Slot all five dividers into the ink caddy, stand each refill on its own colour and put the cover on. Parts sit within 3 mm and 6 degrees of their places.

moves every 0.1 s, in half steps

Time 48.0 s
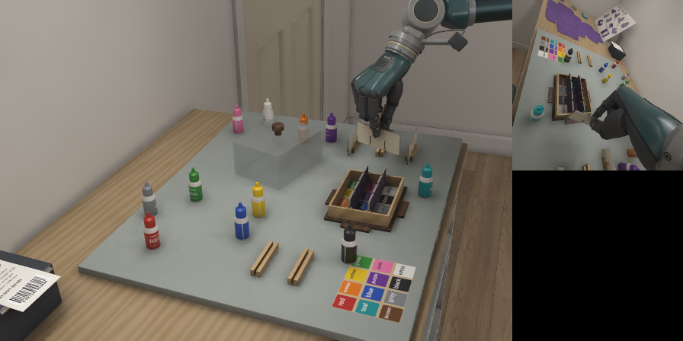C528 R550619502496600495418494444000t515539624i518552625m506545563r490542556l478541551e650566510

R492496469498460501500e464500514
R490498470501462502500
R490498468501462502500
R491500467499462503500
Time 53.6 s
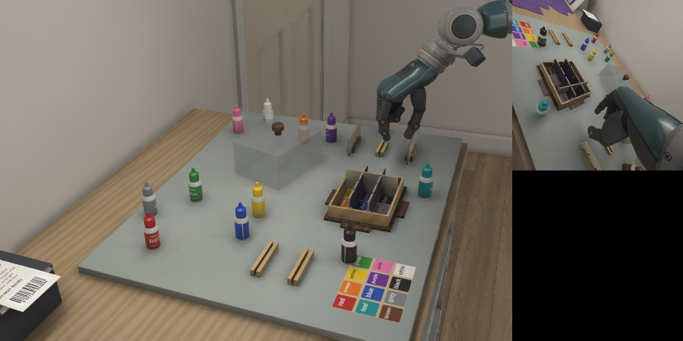C528 R562624509498600498401497489015t515526624i516568625m506543574r490541566l478539559e665563502

R521504525501538497500
R521502525502538499500
R523504524501540497500
R523504524501540497500
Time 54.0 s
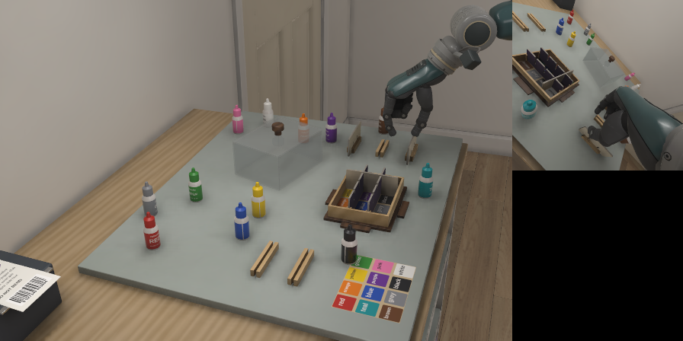C528 R566625515499600499402499518015t515526624i516568625m506543574r490541566l478539559e670562499

R521506525501540497500
R521508527501538497500
R526514534501526497500
R531518538500514500500
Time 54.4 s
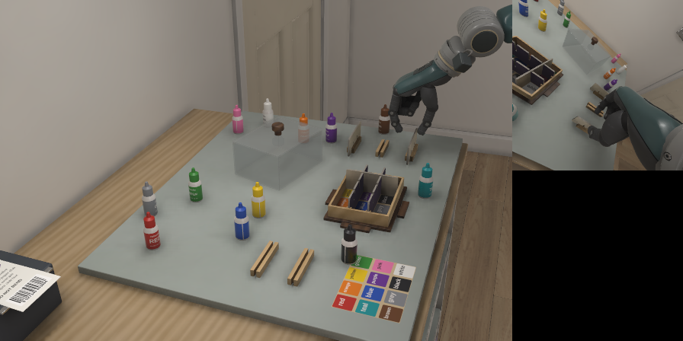C528 R572628522500600500408500540015t515526624i516568625m506543574r490541566l478539559e672561497

R523514526
hold
hold
hold
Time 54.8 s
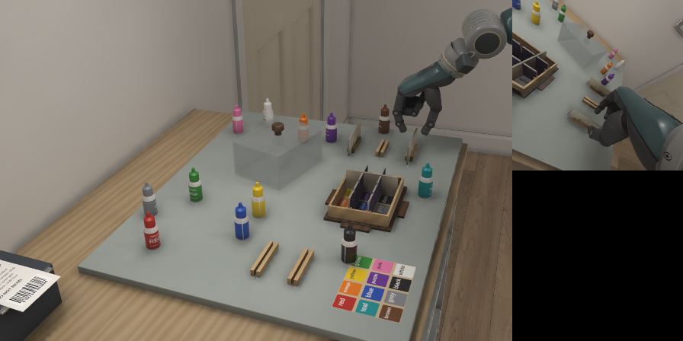C528 R574629525500600500409500541015t515526624i516568625m506543574r490541566l478539559e674560496

R499498498
R499502498t500502500i499498500
R499514496t500504500i499496500
R498528494499500498500i500495500
R498528494t500503500i500495500
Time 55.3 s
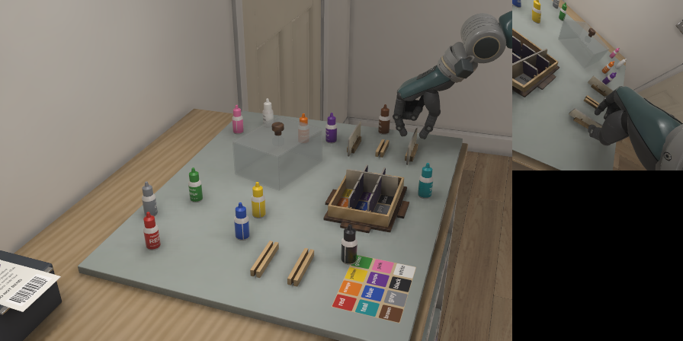C528 R574632524500600500409500541010t515529624i515565625m506543574r490541566l478539559e673560497

R499518496t500503500i500495500e497510503
R501508497i500495500e500506500
Rt500503500i501495500e502502499
Rt500503500i501494500
